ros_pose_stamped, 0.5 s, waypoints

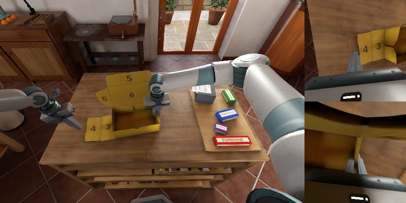R 589 -103 21, 1 0 -100, 5 -100 0, 9. L 563 317 51, 3 -24 -97, 5 -97 24, 0. Base. Head -9 49. Camera 132 -10 690, 65 -10 -75, -15 -99 0
right_pose: {position: {x: 0.5885, y: -0.1032, z: 0.0205}, orientation: {x: -1.000, y: -0.025, z: -0.007, w: 0.001}}
right_gripper: {position: 0.0088}
left_pose: {position: {x: 0.5628, y: 0.3170, z: 0.0511}, orientation: {x: 0.992, y: 0.028, z: 0.011, w: 0.122}}
left_gripper: {position: 0.0000}
base: {forward: 0.0000, left: 0.0000, turn_left: 0.000}
head: {pan: -0.150, tilt: 0.851}

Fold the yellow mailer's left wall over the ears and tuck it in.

right_pose: {position: {x: 0.5874, y: -0.1031, z: 0.0169}, orientation: {x: -1.000, y: -0.026, z: -0.001, w: 0.002}}
right_gripper: {position: 0.0000}
left_pose: {position: {x: 0.5654, y: 0.3107, z: 0.0220}, orientation: {x: 0.992, y: 0.024, z: 0.005, w: 0.126}}
left_gripper: {position: 0.0004}
head: {pan: -0.152, tilt: 0.850}
